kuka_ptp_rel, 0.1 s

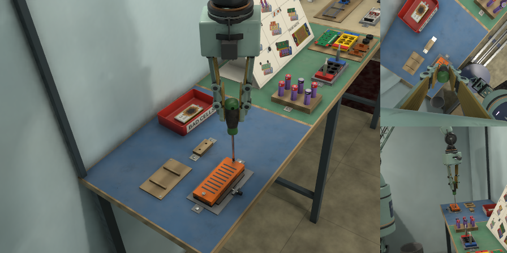R joints 2 31 129 0 20 58, 609 -22 199, 0 0 -100, -86 -50 0, 32. Torso joints 220. Base. Camera 186 601 771, 52 -58 -63, -78 -61 -8

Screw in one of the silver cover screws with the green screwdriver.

PTP_REL {A1 0.19, A2 -0.24, A3 0.48, A4 0.46, A5 -0.55, A6 8.19}
GRIP(0.0)
